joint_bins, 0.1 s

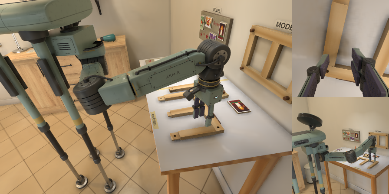R joints 72 97 -78 90 97 -101 -7, 717 -241 61, 1 0 -100, -45 89 0, 43. Torso joints 561. Base. Camera 598 -685 478, -16 80 -58, 99 12 -10

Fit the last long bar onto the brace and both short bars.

127 128 128 134 129 129 105 106 129 128 128 128
